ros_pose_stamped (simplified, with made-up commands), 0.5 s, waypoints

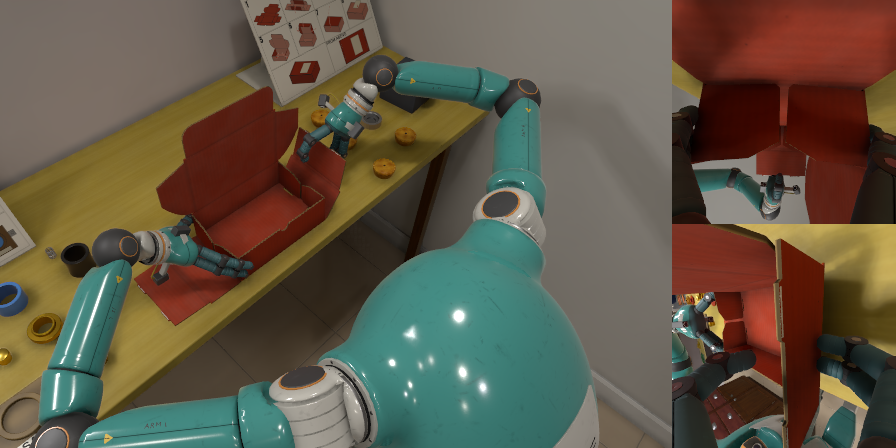R 499 -144 104, 12 69 -71, 2 -72 -69, 54, tips 0 -34 132, 12 37 135, -12 37 135. L 499 105 43, 1 -79 -62, 100 0 1, 126, tips 0 84 139, 12 -85 140, -12 -88 137. Base. Camera -80 407 883, 42 -47 -78, -70 -71 5
right_pose: {position: {x: 0.4992, y: -0.1438, z: 0.1041}, orientation: {x: -0.926, y: 0.013, z: -0.059, w: 0.373}}
right_gripper: {position: 0.0542}
right_thumb: {thumb_x: 0.0000, thumb_y: -0.0339, thumb_z: 0.1321}
right_index: {index_x: 0.0115, index_y: 0.0372, index_z: 0.1350}
right_middle: {middle_x: -0.0115, middle_y: 0.0375, middle_z: 0.1347}
left_pose: {position: {x: 0.4988, y: 0.1049, z: 0.0429}, orientation: {x: 0.637, y: 0.635, z: -0.307, w: 0.312}}
left_gripper: {position: 0.1261}
left_thumb: {thumb_x: 0.0000, thumb_y: 0.0838, thumb_z: 0.1394}
left_index: {index_x: 0.0115, index_y: -0.0845, index_z: 0.1403}
left_middle: {middle_x: -0.0115, middle_y: -0.0884, middle_z: 0.1370}
base: {forward: 0.0000, left: 0.0000, turn_left: 0.000}

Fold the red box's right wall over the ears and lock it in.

right_pose: {position: {x: 0.4958, y: -0.0957, z: 0.1282}, orientation: {x: -0.852, y: 0.036, z: -0.072, w: 0.518}}
right_gripper: {position: 0.0555}
right_thumb: {thumb_x: 0.0000, thumb_y: -0.0360, thumb_z: 0.1340}
right_index: {index_x: 0.0115, index_y: 0.0349, index_z: 0.1350}
right_middle: {middle_x: -0.0115, middle_y: 0.0371, middle_z: 0.1360}
left_pose: {position: {x: 0.4983, y: 0.1051, z: 0.0401}, orientation: {x: 0.637, y: 0.636, z: -0.306, w: 0.311}}
left_thumb: {thumb_x: 0.0000, thumb_y: 0.0781, thumb_z: 0.1425}
left_index: {index_x: 0.0115, index_y: -0.0765, index_z: 0.1442}
left_middle: {middle_x: -0.0115, middle_y: -0.0871, middle_z: 0.1379}
